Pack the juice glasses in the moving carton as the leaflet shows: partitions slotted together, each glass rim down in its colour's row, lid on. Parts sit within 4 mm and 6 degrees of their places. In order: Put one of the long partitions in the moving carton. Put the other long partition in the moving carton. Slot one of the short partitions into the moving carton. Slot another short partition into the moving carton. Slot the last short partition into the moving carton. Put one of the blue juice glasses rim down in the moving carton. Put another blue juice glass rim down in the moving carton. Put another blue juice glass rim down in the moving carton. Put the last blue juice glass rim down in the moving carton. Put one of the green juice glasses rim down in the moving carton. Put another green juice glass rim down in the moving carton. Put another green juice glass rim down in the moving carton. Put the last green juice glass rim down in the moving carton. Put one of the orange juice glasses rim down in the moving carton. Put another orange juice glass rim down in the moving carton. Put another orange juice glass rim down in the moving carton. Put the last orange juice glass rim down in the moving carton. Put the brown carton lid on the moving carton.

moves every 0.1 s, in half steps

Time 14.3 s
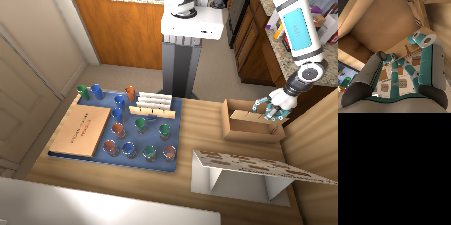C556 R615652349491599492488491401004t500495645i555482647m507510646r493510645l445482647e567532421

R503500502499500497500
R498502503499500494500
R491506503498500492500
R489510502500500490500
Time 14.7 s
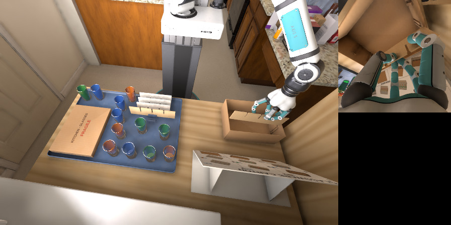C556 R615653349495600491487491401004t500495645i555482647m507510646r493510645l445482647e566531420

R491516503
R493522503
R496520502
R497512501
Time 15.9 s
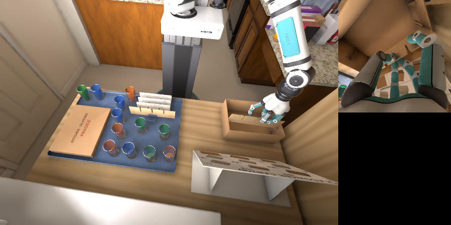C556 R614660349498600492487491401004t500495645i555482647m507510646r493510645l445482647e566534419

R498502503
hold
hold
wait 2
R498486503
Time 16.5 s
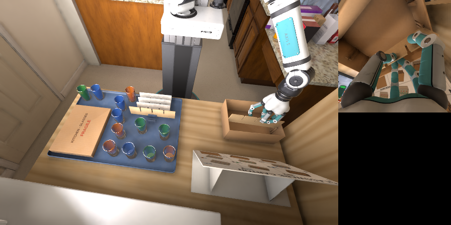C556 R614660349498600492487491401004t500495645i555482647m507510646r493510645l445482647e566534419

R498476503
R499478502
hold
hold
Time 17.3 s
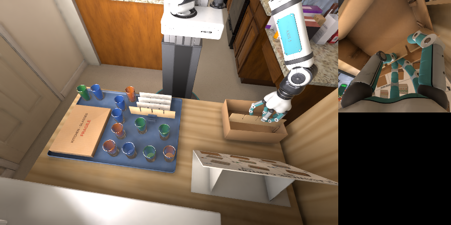C556 R614657349498600492487491401004t500495645i555482647m507510646r493510645l445482647e566533419

R502486497
R501492498
R497502501
R497506501
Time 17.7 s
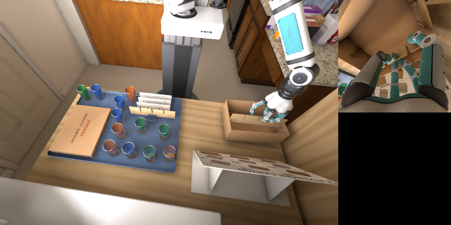C556 R614657349498600492487491401004t500495645i555482647m507510646r493510645l445482647e566533419

R498502499
R498500503
R499500509
R498500506
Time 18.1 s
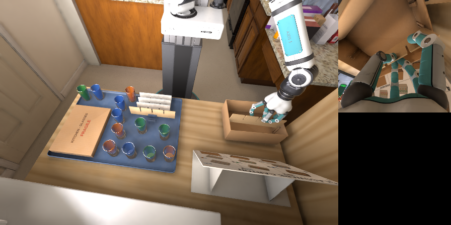C556 R614658348498600492487491401004t500495645i555482647m507510646r493510645l445482647e566533419

R497502501
R498504499
R499504502
hold
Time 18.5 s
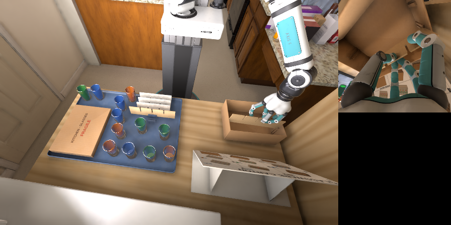C556 R614659348497600492487491401004t500495645i555482647m507510646r493510645l445482647e566534419

hold
hold
hold
hold
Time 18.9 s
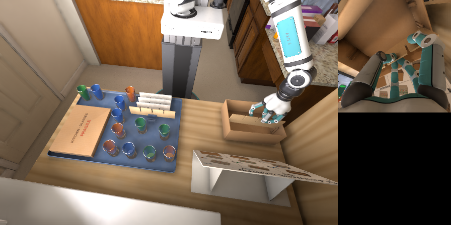C556 R614659349497600492487491401004t500495645i555482647m507510646r493510645l445482647e566534419

R499512502
R499530502
R498540503
R498548503t500500501
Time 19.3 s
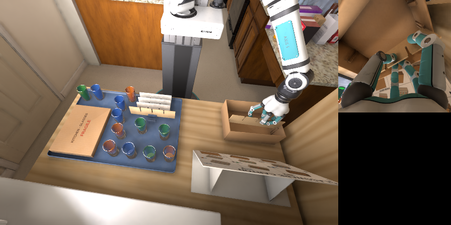C556 R614662348498600491487491401003t500496644i555482647m506511646r493511646l445482647e567537417

R496548502t500499502
R496544502
R498532503t500503499
R497522505t500507496
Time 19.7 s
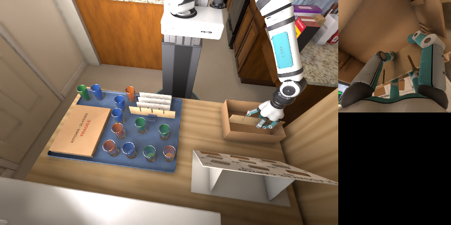C556 R614671348498600492487491401004t500492647i555482647m506509645r493509645l445482647e569543416

hold
R497506505
hold
hold
R498498503
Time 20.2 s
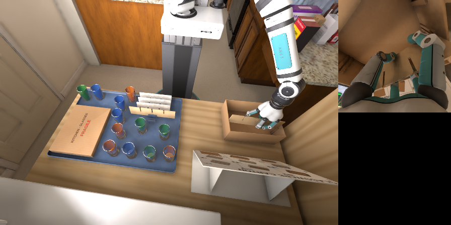C556 R615673348498600491487491401003t500493646i555482647m506509645r493509645l445482647e569544415

R499492502498498499500
R497492501
R497492501500498500500
R497494501500498500500
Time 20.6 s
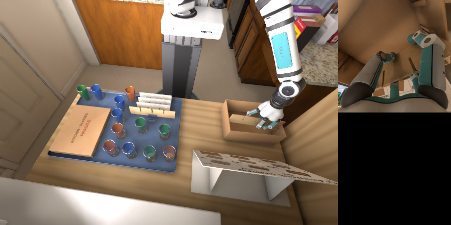C556 R615672348498600491488491401004t500493646i555482647m506509645r493509645l445482647e569543416

hold
hold
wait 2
R499500502
R499502502
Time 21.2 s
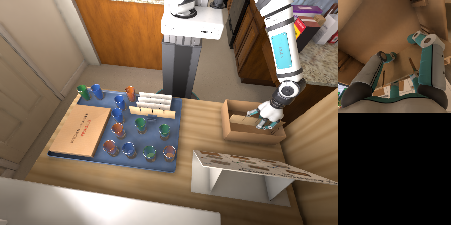C556 R615672348498600491489491401004t500493646i555482647m506509645r493509645l445482647e568543416

hold
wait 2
Rt500495500i509497500m502503500r498503500l491497500
Rl493498500
Rt500495500i509497499m502503500r498503500l493498500
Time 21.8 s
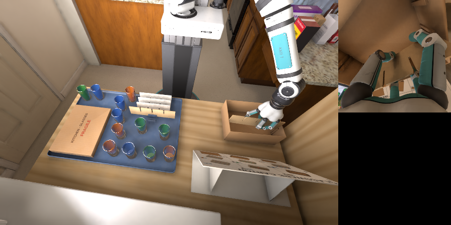C556 R615672348498600491489491401007t500491646i559481647m507510645r492510645l441481647e569543415

Rt500495500i509497499m502503500r498503500l496499500
Rt500495500m503503500r498503500
Rt500495500m503503500r498503500l497499501
Rt500495499i503499500m503503500r498503500
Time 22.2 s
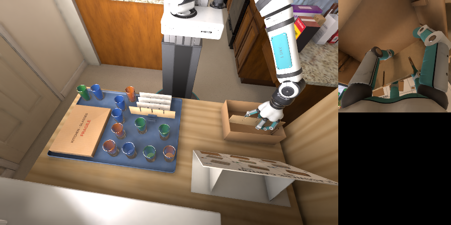C556 R615672348498600491489491401018t500484646i569477646m510514645r490514645l436479647e569543415

Rt500495499i503499501m502503500r498503500l497499501
Rt500494499i503499500m502503499r498503499l497499500
Rt500492501i503499500m502503500r498503500l496499500
Rt500491502m502503500r497503500
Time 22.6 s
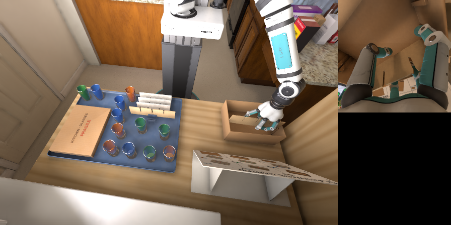C556 R615672348498600491489491401029t500476645i572476647m513517644r487517644l432478648e569543415

Rt500490502m503504500r497504500l497499500
Rt500490501m503504500r497504500l497499500
Rt500490501m503505501r497505501
Rt500490500m504505501r496506501l497499500
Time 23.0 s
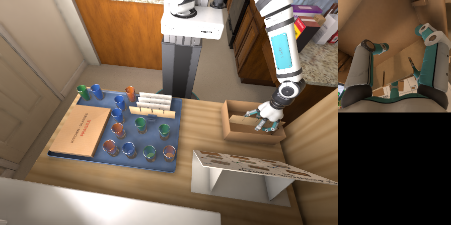C556 R615672348498600491489491401045t500463647i574476647m516522645r484522645l428477648e569543415

Rt500490500m504505501r496506501
Rt500489500m504505501r496505501l497499500
Rt500489500m504505501r496506501
Rt500489500m504505501r496506501l497499500
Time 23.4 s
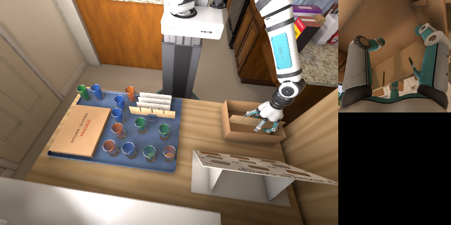C556 R615672348498600491489491401064t500450648i574476647m520528646r479529646l425476648e569543415

Rt500489499m504505501l497499500
hold
Rm501502500l497499500
Rl497499500
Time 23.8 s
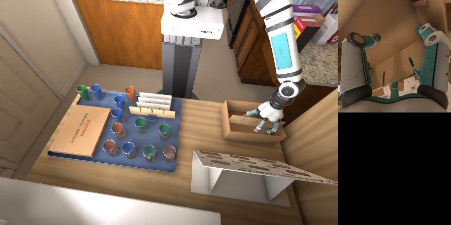C556 R615672348498600491489491401078t500439647i574476647m524533647r477533646l420474648e569543415

Rl497499499
Rl496499499
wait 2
Rl498499499
hold
R498494503
R498470506
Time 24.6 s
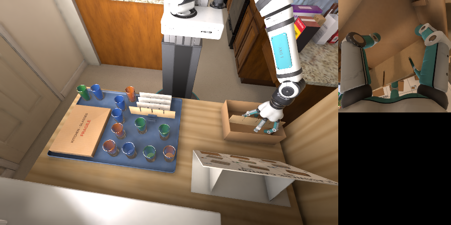C556 R615672348498600491489491401078t500439647i574476647m524533647r477533646l415473646e569543416

R500444507
R500422507
R494416508
R469428499503500499500
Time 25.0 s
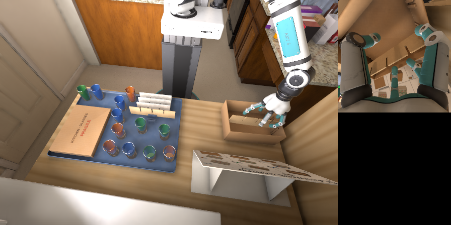C556 R615660349498600491489490401079t500439647i574476647m524533647r477533646l415472646e566533419

R439448487506500499500
R412470477507500500500
R399486470508500498500
R396494471508500498500
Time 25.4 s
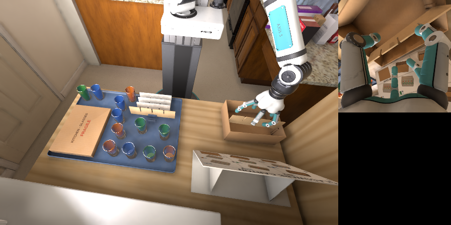C556 R598651344500600495489495401079t500439647i574476647m524533647r477533646l415472646e556526417

R403498473506500499500
R429518481506500499500
R455538489
R479546495
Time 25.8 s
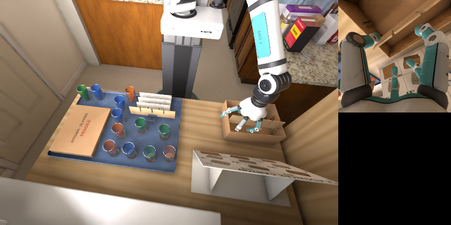C556 R582655340501600500489500401079t500439647i574476647m524533647r477533646l415472646e549528412

R493538500
R498522503
hold
hold
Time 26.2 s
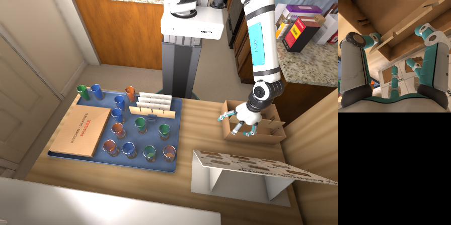C556 R581660339500600500489500401079t500439647i574476647m524533647r477533646l415472646e550531411

hold
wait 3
R499516502
R499536502
R499542502
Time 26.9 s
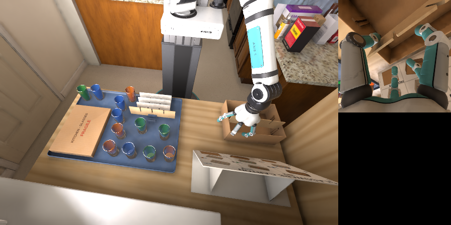C556 R581664339500600500489500401079t500439647i574476647m524533647r477533646l415472646e550534409

R499534502
R498518503
hold
R499498502
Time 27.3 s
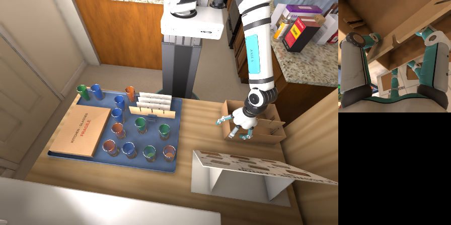C556 R581670339500600500489500401079t500439647i574476647m524533647r477533646l415472646e551537408

R499498502
hold
hold
hold
Rt500504500m498497500r502497500
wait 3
